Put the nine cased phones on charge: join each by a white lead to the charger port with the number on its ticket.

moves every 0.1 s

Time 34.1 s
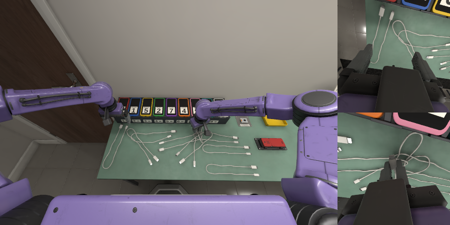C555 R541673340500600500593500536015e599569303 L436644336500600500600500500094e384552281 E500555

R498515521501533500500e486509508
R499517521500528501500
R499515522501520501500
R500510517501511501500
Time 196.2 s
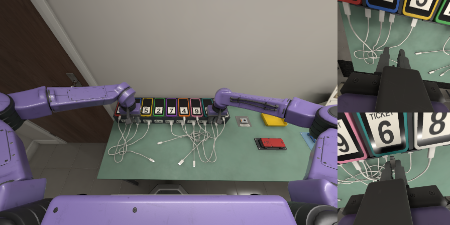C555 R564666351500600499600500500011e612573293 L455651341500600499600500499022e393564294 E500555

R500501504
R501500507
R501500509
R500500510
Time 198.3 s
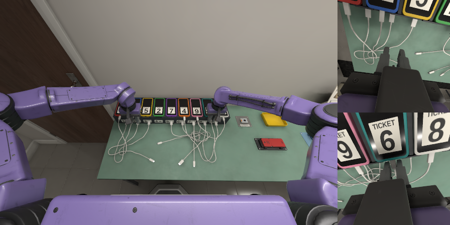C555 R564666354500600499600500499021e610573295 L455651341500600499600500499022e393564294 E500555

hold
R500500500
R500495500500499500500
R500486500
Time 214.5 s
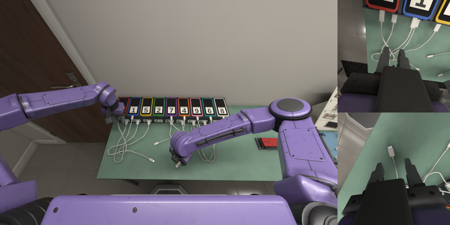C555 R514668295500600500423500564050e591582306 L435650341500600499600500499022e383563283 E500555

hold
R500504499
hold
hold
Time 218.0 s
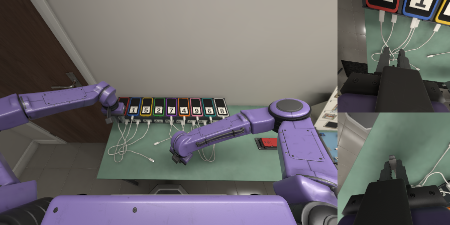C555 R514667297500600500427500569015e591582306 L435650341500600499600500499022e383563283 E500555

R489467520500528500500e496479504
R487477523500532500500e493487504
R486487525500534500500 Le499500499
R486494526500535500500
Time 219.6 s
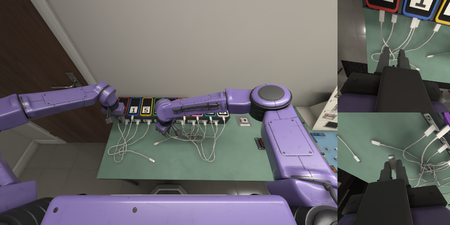C555 R496659329500600500565500576015e573573312 L435650341500600499600500499022e383564283 E500555

R486500526501535500500e481498502
R486500526500535500500
R486502526501535500500
R486505526500535501500
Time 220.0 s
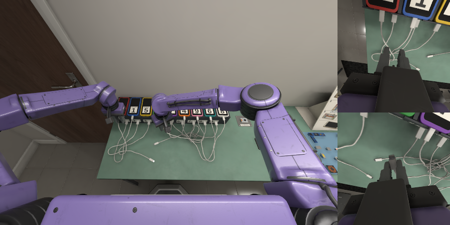C555 R492659337500600500589500545015e566572312 L435650341500600499600500499022e383564283 E500555

R486514526501534501500e476509500
R487523525501533500500e474516499
R489538521501529500500e472527498
R491548518500523500500e473533495
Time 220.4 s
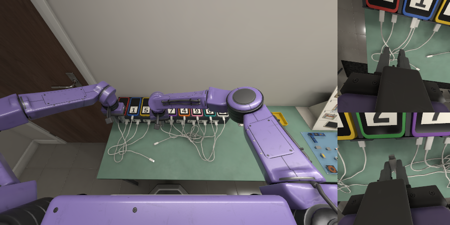C555 R488667345500600500599500511015e558576312 L435650341500600499600500499022e383564283 E500555

R494545517500516501500e478532494
R497533517501510501500e482527495
R499518513
hold
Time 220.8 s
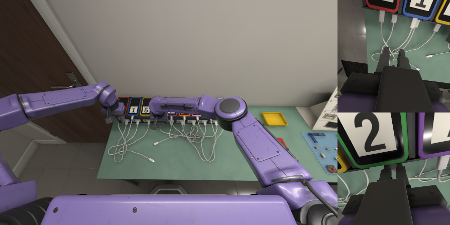C555 R486678349500600500600500499015e551585310 L435650341500600499600500499022e383563283 E500555

hold
hold
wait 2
R499500501499500500500
R499500502499499499500
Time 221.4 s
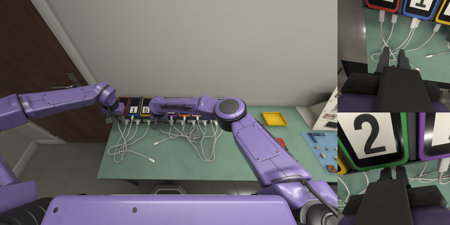C555 R486678350500600501600500499015e551586310 L435650341500600499600500499022e383563283 E500555

R499500504
R499500506
R500500508500500500500
R500500510
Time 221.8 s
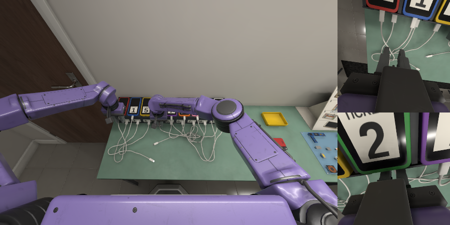C555 R486678351501600500600499500015e549587310 L435650341500600499600500499022e383563283 E500555

R500500512
R500500515
R500500514
hold
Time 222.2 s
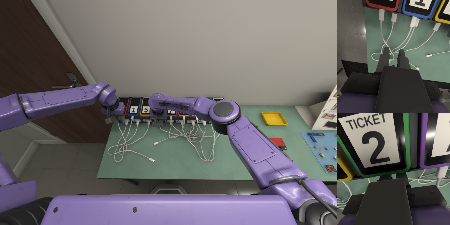C555 R486678354501600498600499500015e546588310 L435649342500600499600500499022e383564284 E500555

hold
hold
R500500504
R499500501
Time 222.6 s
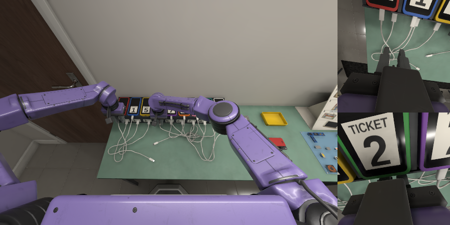C555 R486678354501600498600499500015e546588310 L435649342500600499600500499022e383564284 E500555

R499500499
R499500498
R499500497
hold
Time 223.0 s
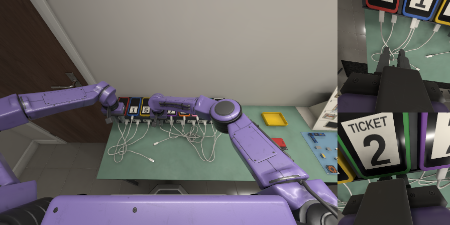C555 R486678353501600500600499500015e548587309 L435650341500600499600500499022e383563283 E500555

hold
hold
R499500498499500500510
R499500498499500500507
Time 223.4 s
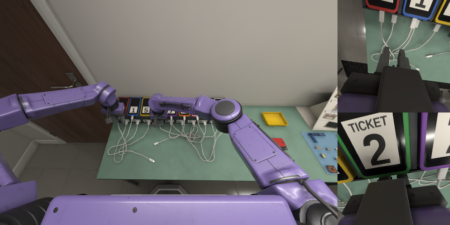C555 R486678353500600500600500500025e548587309 L435650341500600499600500499022e383563283 E500555

hold
hold
R501499500
R501490500
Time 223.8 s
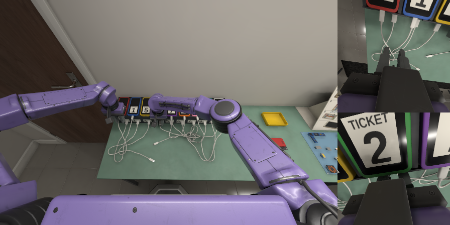C555 R486678353501600499600499500022e548587309 L435650341500600499600500499022e383563283 E500555

R501479500 L501500500500499500503
R500464500e512479505 L505501498500494500500
R502454500e515473506 L511502495500486500500
R513453498e526468506 L519504492500477500500
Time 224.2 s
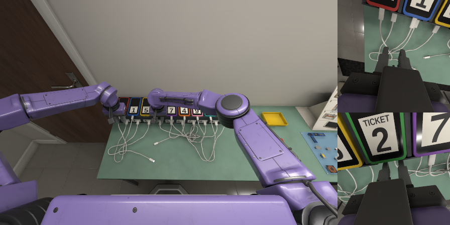C555 R486667353500600500600500500022e551582311 L437650341500600499600500507025e384564284 E500555

R528459495e537469506 L525505490500470500505
R545470491500500500500e553472503 L528505489500466500500
R558479488e562476499 L530505489500465500503
R566486487e566480494 L530506488500464501500
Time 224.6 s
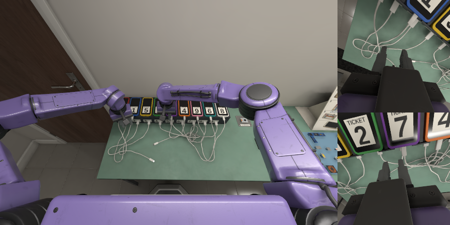C555 R500657351500600501600500500022e565572312 L445652337500600499590500543033e386565287 E500555

R569489486e565481489 L530506489501464500504
R569490485e564484484 L529506488501464500500
R569490485e561486480 L529506488501464500503
R569490485e560488475 L529506488500463500500
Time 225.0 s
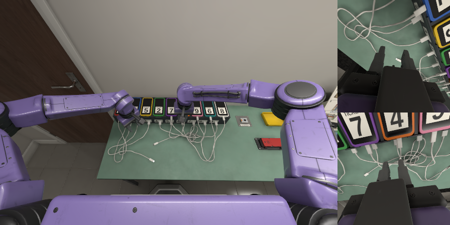C555 R522654346500600501600500500022e586567308 L455654334500600500567500574040e389567290 E500555

R569491485e558491471 L529506488500463500503
R568491486e555494468 L529506488500463500500
R564491487e549496467 L529506489500464500503
R554493488e540498470 L529506489500464500500
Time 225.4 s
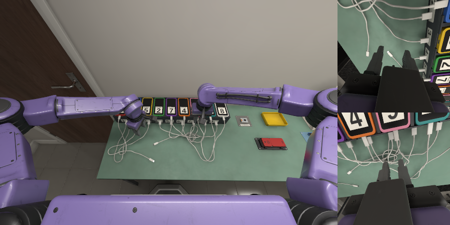C555 R542651342500600501600500500022e604564299 L464656330500600500532500595046e393570295 E500555

R541495491 L529506489500464500503
R525497494 L529506488501464500500
L529508488500463500500e516515511
L529510488501463500500e518518511
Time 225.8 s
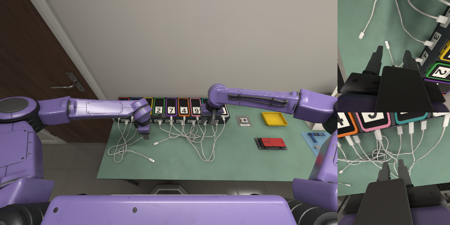C555 R551650341500600500600500500022e612564292 L473658326500600500492500600049e398574299 E500555

L528512489500464500500e518521510
L525514490500469500500e518519509
L520514492500475500503
L513511495500484500500
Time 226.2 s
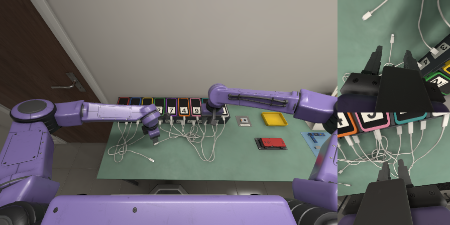C555 R551650340500600500600500500022e612564292 L481662323500600500459500591052e404580302 E500555

hold
L502502499
hold
hold
R500500500
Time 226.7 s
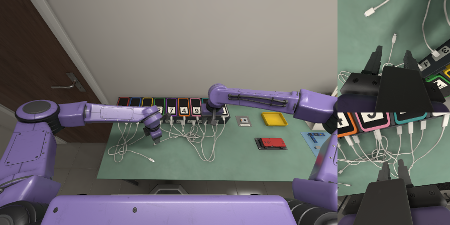C555 R551650340500600500600500500022e612564292 L482663323500600500455500589052e406581302 E500555

hold
hold
L500509500501500500469
L501519501
L502530501
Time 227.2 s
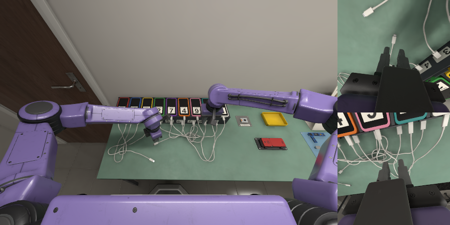C555 R551650341500600500600500500022e612564292 L482667323500600500455500589021e406582302 E500555

L503537502500501500500
L503539501
L502538501
L502533500
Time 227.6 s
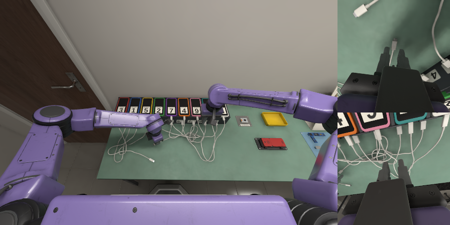C555 R551650340500600500600500500022e612564292 L483679324500600500456500590021e409588303 E500555

L501527500
L500517500
hold
hold
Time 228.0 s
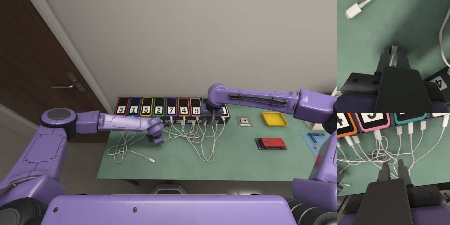C555 R551650341500600500600500500022e612564292 L484684324500600500456500590021e411592303 E500555

hold
L500500500500500500479
hold
hold
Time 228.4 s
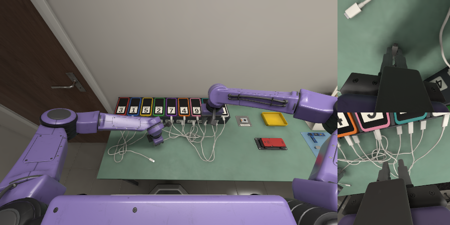C555 R551650341500600500600500500022e612564292 L483684324500600500456500590011e411592303 E500555

hold
L500499500
L500494500
L500487500
L500479500
L500473499
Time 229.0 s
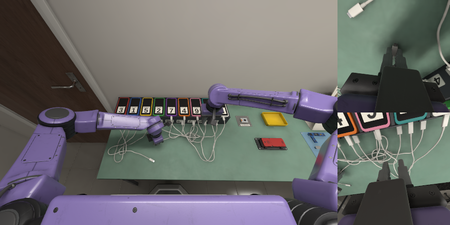C555 R551650341500600500600500500022e612564292 L483681324500600500456500590011e410590303 E500555

L500473500
L500477499
hold
L500493500
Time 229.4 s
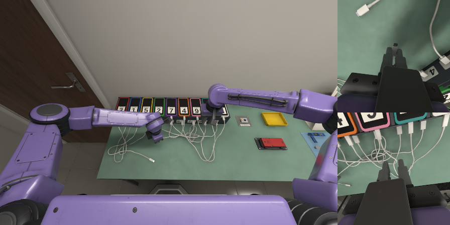C555 R551650341500600500600500500022e612564292 L484674324500600500456500590011e409586303 E500555

hold
hold
hold
L499490502500505500500
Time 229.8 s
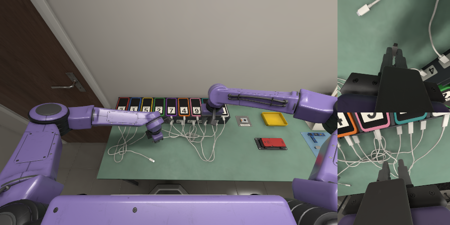C555 R551650341500600500600500500022e612564292 L483673324500600500456500590011e409586303 E500555

L497480504500510500500
L494470508500519500500e492482499
L492466510500525500500
L490470512499530500500
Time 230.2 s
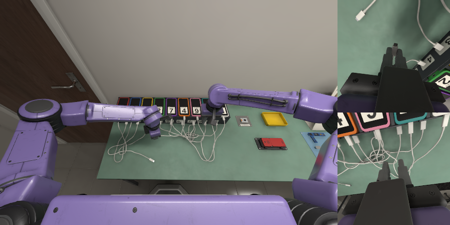C555 R551650341500600500600500500022e612564292 L482664326500600500475500597011e407581303 E500555

L489477513499532500500
L489486514499533500500
L489491515500534500500
L489495515500534500500
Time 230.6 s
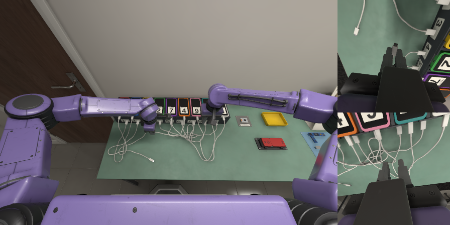C555 R551650341500600500600500500022e612564292 L478659331500600500512500599011e405575302 E500555

L489497515500534500500
L489499514500534500500
L489499515500534500500
L488500514500534500500
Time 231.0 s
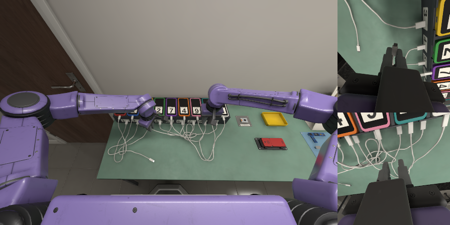C555 R551650341500600500600500500022e612564292 L475659335500600500548500588011e405572302 E500555

L488500515500534500500
L489500514500534500500
L489500514500534500500
L489500514500534500500
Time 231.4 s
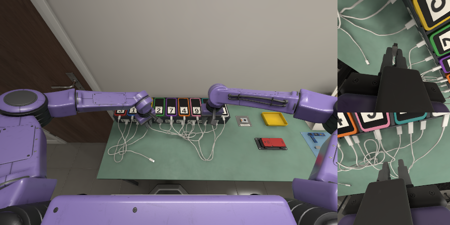C555 R551650341500600500600500500022e612564292 L471659340500600500577500564011e404570302 E500555

L489501515500534500500
L488503514500534500500e500500500
L488504515500534500500e500501500
L488508514500534500500e500503500
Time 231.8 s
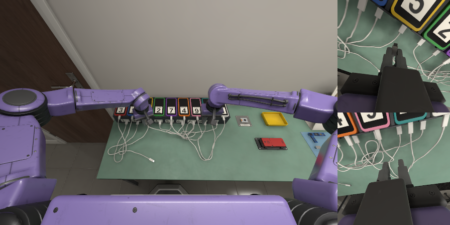C555 R551650341500600500600500500022e612563292 L468660345500600500595500531011e404569302 E500555

L489512515500533500500e503506502
L491513517500528500500e505507503
L493512519500520500500e507508504
L496507515500512500500e508503504
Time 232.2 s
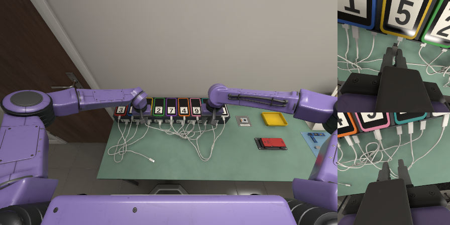C555 R551650341500600500600500500022e612564292 L465664350500600500600500503011e405572303 E500555

L498504509e504502502
hold
hold
hold
